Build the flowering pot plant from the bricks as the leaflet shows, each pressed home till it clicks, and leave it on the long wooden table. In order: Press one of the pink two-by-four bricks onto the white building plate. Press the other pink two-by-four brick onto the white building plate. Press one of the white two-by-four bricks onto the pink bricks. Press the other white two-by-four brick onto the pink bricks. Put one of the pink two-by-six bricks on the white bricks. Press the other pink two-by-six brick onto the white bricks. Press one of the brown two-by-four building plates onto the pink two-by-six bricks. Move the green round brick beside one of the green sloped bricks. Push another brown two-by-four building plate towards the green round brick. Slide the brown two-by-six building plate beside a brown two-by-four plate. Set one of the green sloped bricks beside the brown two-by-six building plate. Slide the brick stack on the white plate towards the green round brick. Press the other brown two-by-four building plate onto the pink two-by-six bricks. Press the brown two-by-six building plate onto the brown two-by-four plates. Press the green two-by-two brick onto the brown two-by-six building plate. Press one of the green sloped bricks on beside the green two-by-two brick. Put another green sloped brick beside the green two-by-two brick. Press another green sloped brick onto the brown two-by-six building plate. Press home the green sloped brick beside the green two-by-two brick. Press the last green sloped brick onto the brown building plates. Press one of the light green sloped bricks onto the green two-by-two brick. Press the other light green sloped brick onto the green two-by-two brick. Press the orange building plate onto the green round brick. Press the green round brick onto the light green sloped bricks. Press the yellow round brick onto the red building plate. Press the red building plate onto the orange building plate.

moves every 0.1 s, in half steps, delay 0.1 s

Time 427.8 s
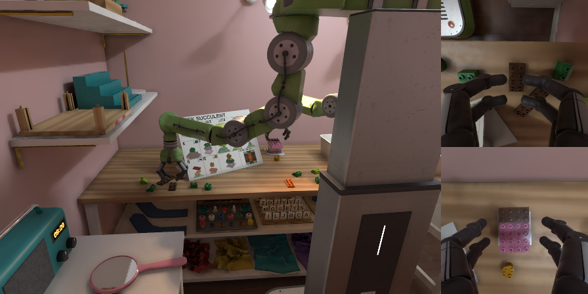C519 R575610609497591542600500508088t518448647i518552647m482552646r482448647e615547515 L444626506500600500400500495022t518519631i518481630m482481631r482518631e512561469

R502552496
R502538498t500505500i500498500m500497500r500503500
R502526498t500510500i500492500m500491500r500509500
R502516498t500512500i500489500m500488500r500512500
R504508498i500489500m500488500r500512500
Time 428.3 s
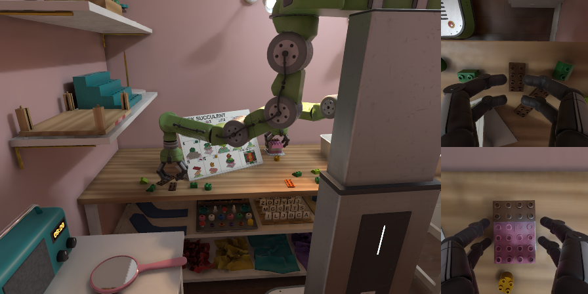C519 R575622608496591541600500509076t518455647i518548647m482547646r482453646e614549516 L444626506500600500400500495022t518519631i518481630m482481631r482518631e512561469

R502502498i500495500m500495500r500505500
Rt500503500i500495500m500495500r500505500
R502500498t500501500i500498500m500497500r500503500
Rt500506499i500489499m500488499r500511499
Rt500513497i500479496m500479496r500521496
Rt500518496i500473493m500472493r500528493
Rt500516497i500476494m500475494r500526494
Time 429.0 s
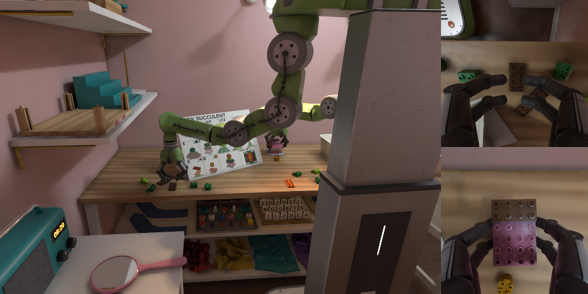C519 R575623608496591542600500509058t518463646i518537646m482537646r482463646e614549516 L444626506500600500400500495022t518519631i518481630m482481631r482518631e512561469

Rt500513498i500480496m500478496r500522496
Rt500511498i500483497m500482497r500519497
Rt500509498i500485497m500484497r500517497
Rt500509499i500487498m500485498r500515498
Rt500508499m500486498
R502496498t500509499
R502494498m500485498
R502494498r500516497
R502492498
R502492498
R502492498
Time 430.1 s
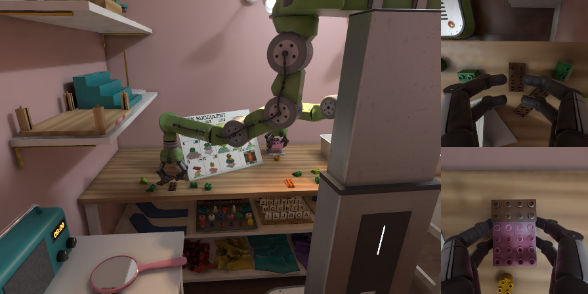C519 R575622608496591542600500509059t518463646i518537646m482537646r482463646e614549516 L444626506500600500400500495022t518519631i518481630m482481631r482518631e512561469

hold
hold
hold
R522496494
R540494488500502500500
R556496479
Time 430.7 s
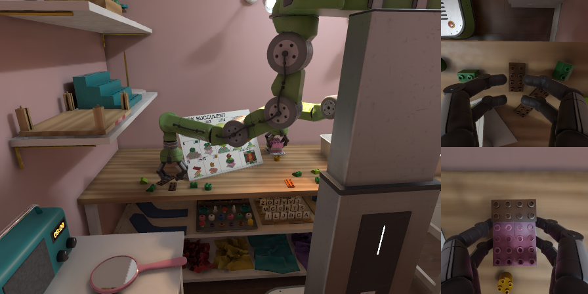C519 R576621608496591542600500509059t518463646i518537646m482537646r482463646e615550515 L444627506500600500400500495022t518519631i518481630m482481631r482518631e512561469

R562494473
R562498461
R560498449
R549500434
R535500422
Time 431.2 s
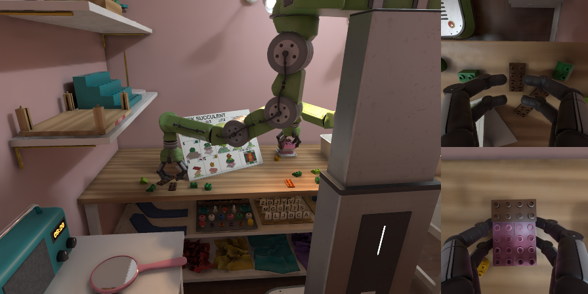C519 R591621600496591542600500509059t518463646i518537646m482537646r482463646e625559503 L444626506500600500400500495022t518519631i518481630m482481631r482518631e512561469

R521500414
R511500412
R499500414 L502498500
R491502418
R483502426500500500500
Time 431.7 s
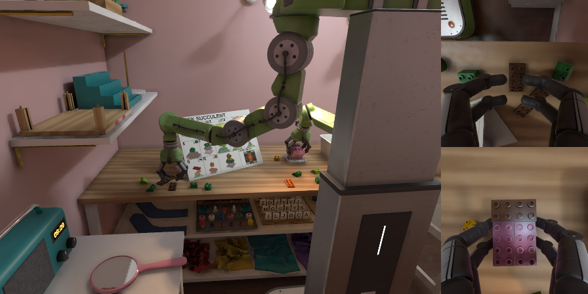C519 R596621578496591542600500509059t518463646i518537646m482537646r482463646e633566482 L444626506500600500400500495022t518519631i518481630m482481631r482518631e512561470

R477502436
R474504448i500487498
R476506460
R486506478
R496506492
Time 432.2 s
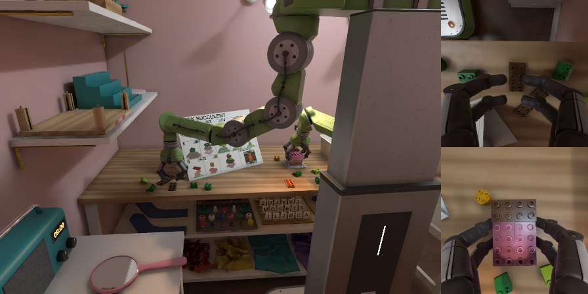C519 R590622562497591542600500508059t518463646i518537646m482537646r482463646e636568472 L444626506500600500400500495022t518519631i518481630m482481631r482518631e512561470

hold
R502502498
hold
hold
Rr500515497
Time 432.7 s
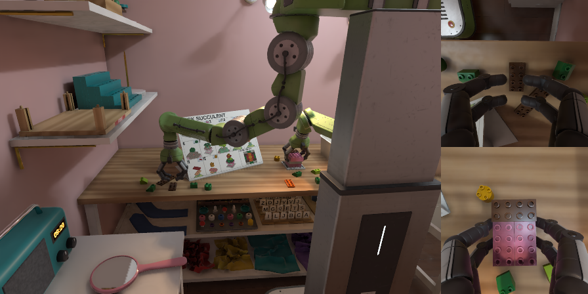C519 R589623561497591542600500509059t518463646i518537646m482537646r482463646e636569472 L444626507500600500400500495022t518519631i518481630m482481631r482518631e512561470

hold
L502500498t500502500i500498500m500498500r500502500
R502498500 L498508490
Rm500485497 L496516484
L496520488500500502500
L500522496
L502522498
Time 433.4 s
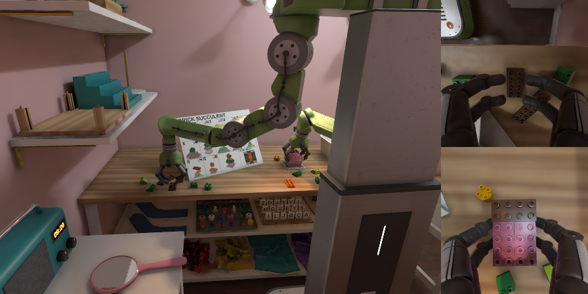C519 R589623561497591542600500509059t518463646i518537646m482537646r482462646e636569472 L443630505500600500400500495025t518521631i518479631m482479631r482520631e511562469

Rr500516497 L502520498
L502514498
L502510500
L502506498
L502502498
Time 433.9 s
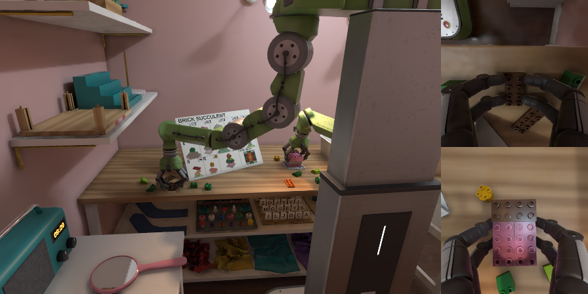C519 R589623561497591542600500509059t518463646i518537646m482537646r482463646e636569472 L443635505500600500400500495026t518521631i518479631m482479631r482520631e511563469

L502502498
Lr500501500
hold
Lt500496500i500503500m500503500r500498501
Lt500494500i500505500m500505500r500496501
Lt500499500i500501500m500501500
Li500500499r500495500
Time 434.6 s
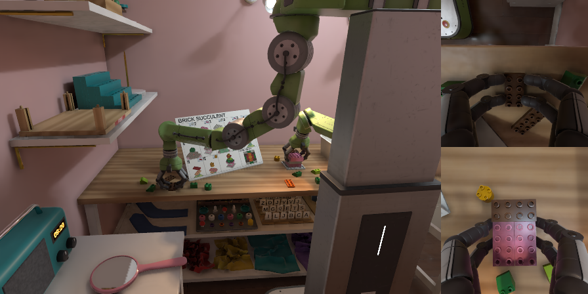C519 R589623561497591542600500509059t518463646i518537646m482537646r482463646e636569472 L443635505499600500400499495025t518520632i518479632m482479632r482518631e511563469

Lt500497498i500504498m500504498r500497499
Lt500496497i500507497m500507497r500495498
L504500498i500508497
L504496498
L502492498i500507497m500507497
L500484498
L502478498
L502476498
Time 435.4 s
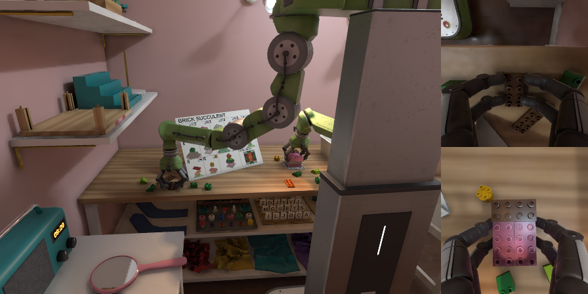C519 R589623561497591542600500509059t518463646i518537646m482537646r482463646e636569472 L443634505500600500400500495025t518520631i518479631m482479631r482518630e511563469

L502474500
L502470500
L502470498
L502478498
hold
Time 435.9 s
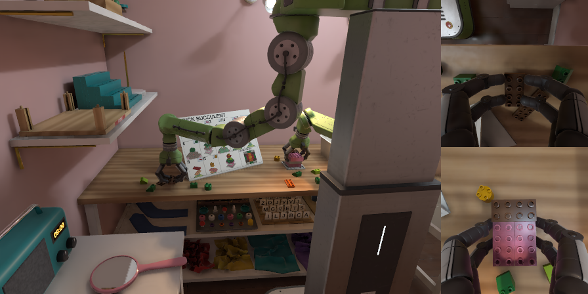C519 R589623561497591542600500509059t518463646i518537646m482537646r482463646e636569472 L443627505499600500400499495025t518520631i518479631m482479631r482518630e512561469

hold
hold
Rt500504499i500493499m500492499r500508499 L508464502500494500500
R502498496t500501500i500499500m500499500r500501500 L518428506500486500500
Rt500499500i500501500m500501500r500499500 L540412516500480500500
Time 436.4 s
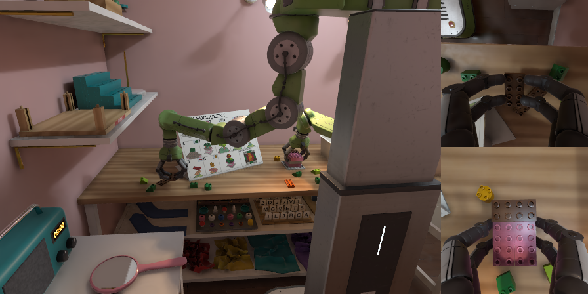C519 R589623561497591542600500509059t518462646i518538646m482537646r482462646e636569472 L444621505499600500400499492025t518520631i518479631m482479631r482518630e512561469

Rt500499500i500502500m500502500r500499500 L566418527500476498500
Rt500498500i500502500m500502500r500498500 L586440537500474498500
Rt500497500i500503500m500502500r500497500 L598462543500472498500
Rt500492500i500508500m500508500r500492500 L604480547500470498500
Rt500490500i500511500m500511500r500490500 L604492547500468498500
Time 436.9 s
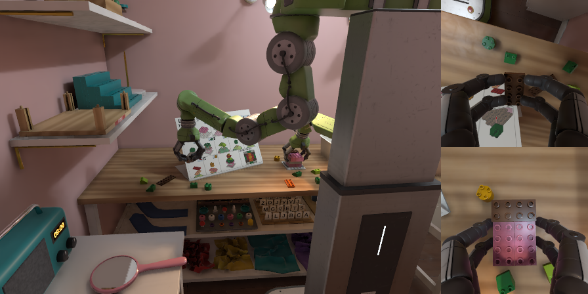C519 R589623561497591542600500509069t518457646i518542647m482542646r482457646e636569472 L467605515499600500406499467025t518520631i518479631m482482630r482517630e526560468

Rt500492500 L606498545500468498500
R502494498r500495500 L606498541500466498500
R502462498 L608498539500464498500
R506428500 L608500539500464498500
R528412506498506500500 L608500537502466498500
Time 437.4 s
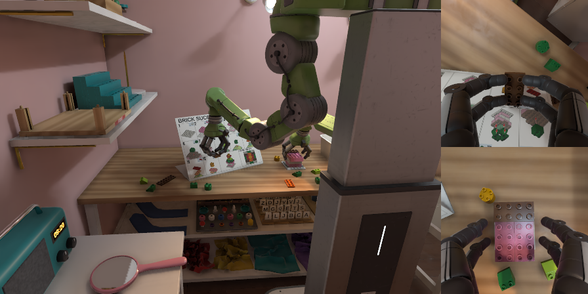C519 R590617561497591542600500509085t518449646i518551647m482550646r482449647e636568472 L492605526499600500419499441020t518518630i518482630m482482630r482517631e535563466

R556410513496514500500 L608498535502464498500
R576420519494520502500 L610498531500464498500
R588430521494524500500e502488510 L610498531500464498500e520500498
R594438521494526500500 L610500531502464496500e518496502
R596444521494528500500e502490514 L610500529502464496500e516496506
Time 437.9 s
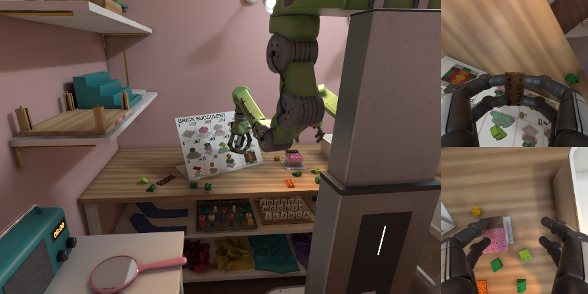C519 R609595566502592539600502491086t518449646i518551647m482551646r482449647e638562475 L523605535499600500445499416020t518518630i518483630m482482630r482517631e542565464

R598450515494530498500e502496516 L610498529500464498500e516500514
R598454511494532498500e502500516 L610498529500464498500e516498520
R600458509494532498500 L612498529502466498500e518500526
R600464507494532498500 L612498529502468498500
R602466503496534496500 L612498529502468498500
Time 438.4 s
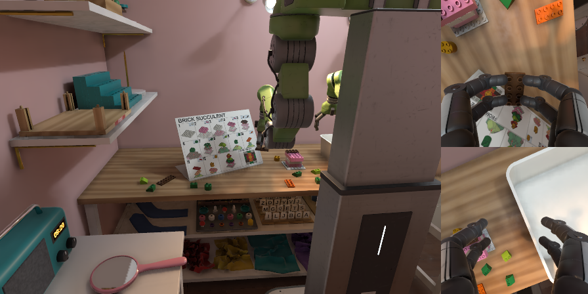C519 R633585569511594533594501467086t518449646i518551647m482551646r482449647e640560480 L550605543499600500471499404020t518518630i518483630m482482630r482517631e546565468

R602470499496534496500 L612500529502468498500
R602474497498534496500 L612502529500470498500
R602476495498534496500 L612506529500472498500
R600476493500534496500 L606514527502476498500
R602476493500534494500 L596524525502480498500
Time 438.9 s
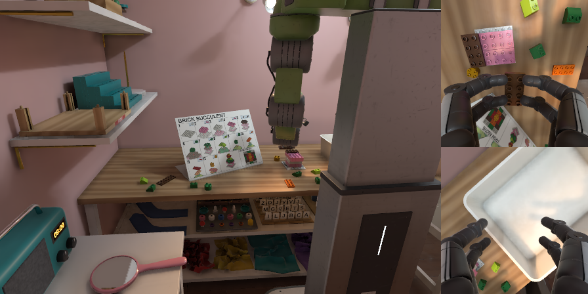C519 R661578569522594526580498439086t518449646i518551647m482551646r482449647e644555484 L579606551499600499498499400020t518518630i518483630m482482630r482517631e555566480

R602478493500534494500 L568532517502486498500
R600478493502534494500 L540532508502492496500
R598478491504534492500 L518520502502496496500
R600476491504532492500
R600476493504530492500
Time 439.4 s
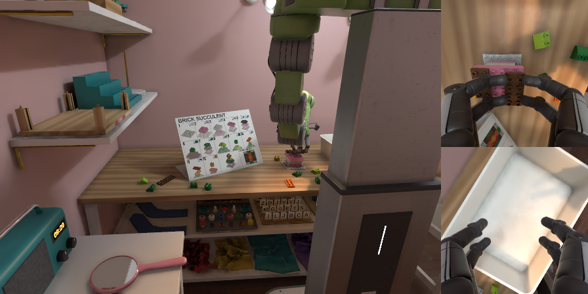C519 R692572567534592518554496416086t518449646i518551647m482551646r482449647e652551490 L592613554500600499508499400020t518518630i518482630m482482630r482517631e561567486

R602478493504530492500 L498500498
R604478493506530492500
R604478493506528492500
R606478493506526492500
R606480493506524492500e538460514 Le500502502
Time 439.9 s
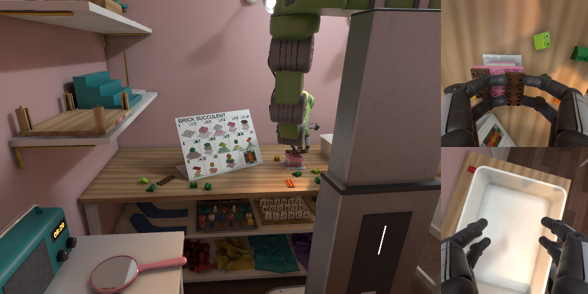C519 R717567565542590511532497405086t518449646i518551647m482551646r482449647e660548496 L592614554501600500507500400020t518518630i518482630m482482630r482517631e561568486

R602484493506522492500
R594492493506518492500
R572504493506512492500
R548514496504506494500
R522510498
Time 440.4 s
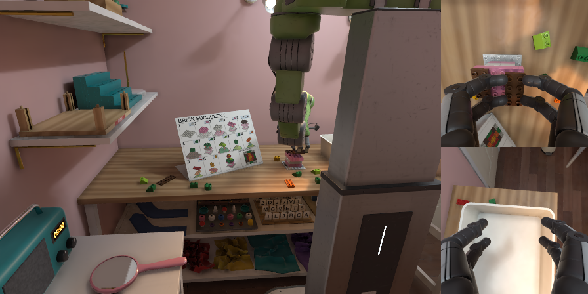C519 R742566563549587507516499401086t518449646i518551647m482551646r482449647e671542501 L592614554500600500507500400020t518518630i518482630m482482630r482517631e561568486

R504502498502500498500
hold
hold
R498498498500500500500
hold
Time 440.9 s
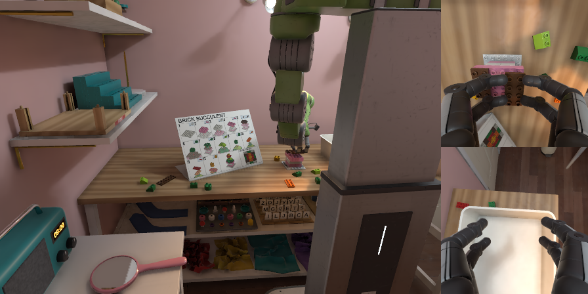C519 R744567564549587508515500401086t518449646i518551647m482551646r482449647e672543501 L592614554501600500507500400020t518518630i518482630m482482630r482517631e561568486

L498498496
hold
hold
hold
L496504498498496502500
L496508496498494504500
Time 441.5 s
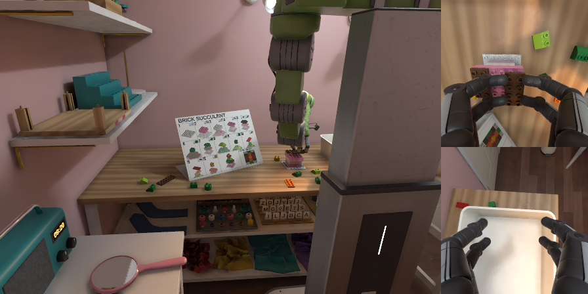C519 R744567564549587508515500401086t518449646i518551647m482551646r482449647e672543501 L592613554500600500507500400020t518518630i518482630m482482630r482517631e561568485

L498508496498496504500
L500508498
L498506498
L498506498
L498506498
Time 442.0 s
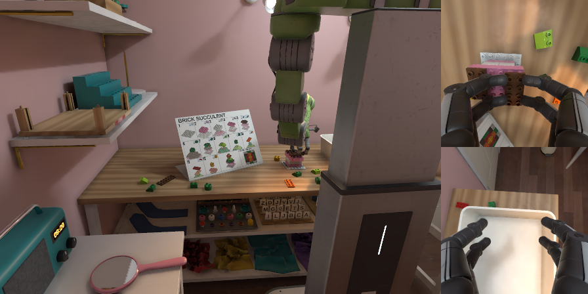C519 R744567564549587507515500401086t518449646i518551647m482551646r482449647e672543501 L592616554498600498510498401020t518518630i518482630m482482630r482517631e562568486

L498506498
hold
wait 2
L500498498
L500498498500500498500
hold
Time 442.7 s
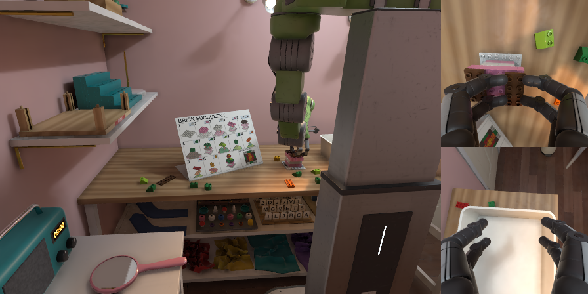C519 R744567564549587507515500401086t518449646i518551647m482551646r482449647e672543501 L592617554498600498510498401020t518518630i518482630m482482630r482517631e562568486

L498502498
L500504498
L500504498
L498506498
L498510498
